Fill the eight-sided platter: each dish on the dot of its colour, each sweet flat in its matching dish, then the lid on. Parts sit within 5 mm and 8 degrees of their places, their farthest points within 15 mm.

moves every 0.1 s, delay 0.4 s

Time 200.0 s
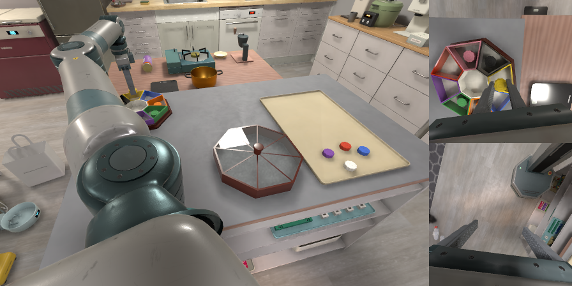C544 R633563188500600500453500588128e593493113 L404619456501600499461501592035e416552372 E562544

hold
hold
L501498498
L502498497
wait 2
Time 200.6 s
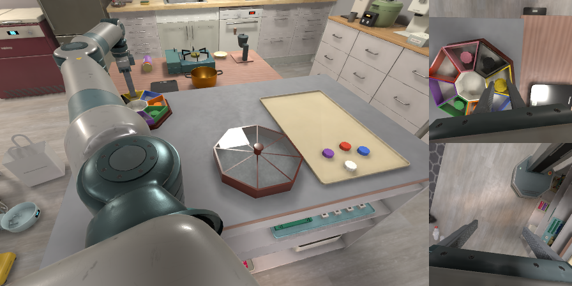C544 R633563188500600500453500588128e593493113 L404620457500600500461500592035e416553373 E562544

hold
L500504498
L500509498
L499514498
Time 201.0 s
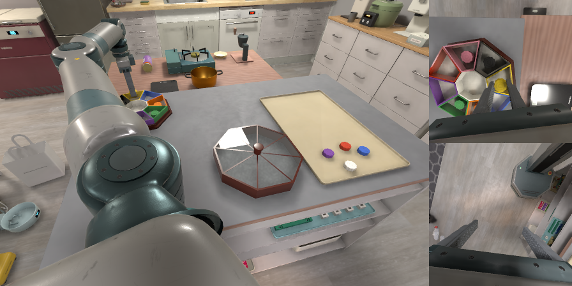C544 R633563188500600500453500588128e593493113 L404620457500600500461500592035e416552373 E562544

L500517499
L500517499
L500515499
L500511499
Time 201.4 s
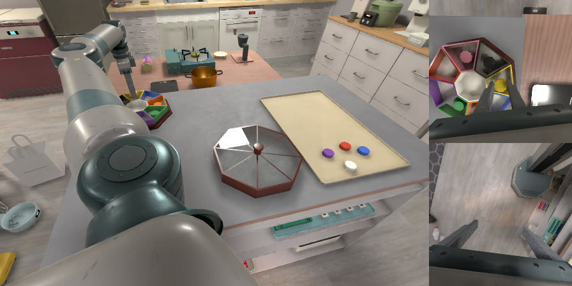C544 R633563188500600500453500588128e593493113 L404622456500600500461500592035e415553372 E562544

L499507499
hold
hold
L500499498
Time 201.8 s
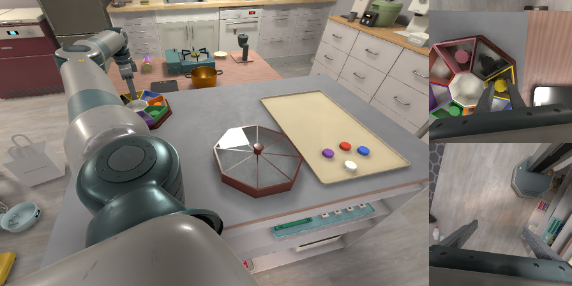C544 R633563188500600500453500588128e593493113 L404628456500600500461500592035e416554373 E562544

L500499498
hold
hold
L499499499500500500505
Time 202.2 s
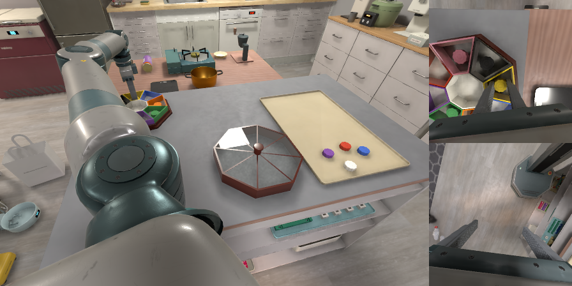C544 R633563188500600500453500588128e593493113 L404630457500600500461500592035e416554373 E562544

hold
hold
hold
hold
hold
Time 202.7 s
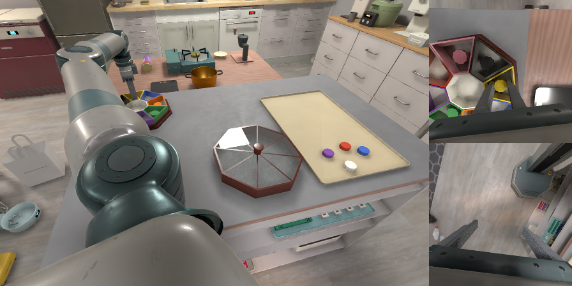C544 R633563188500600500453500588128e593493113 L404630456500600500461500592035e416554373 E562544

L500493498
L500483498
L501470498
L504458497
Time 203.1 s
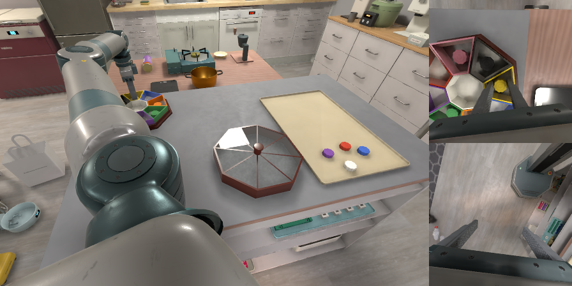C544 R633563188500600500453500588128e593493113 L404630457500600500461500592040e416554373 E562544

L514456493
L526463487
L542476480500500500505
L558487473e477501482
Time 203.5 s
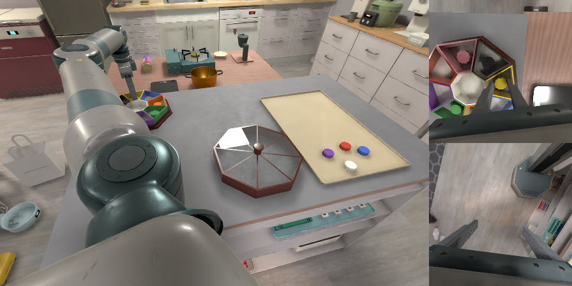C544 R633563188500600500453500588128e593493113 L404624456500600500461500592040e415553372 E562544

L570494468500499499500e481503485
L577497465e487505490
L579499464500498499500
L580499463
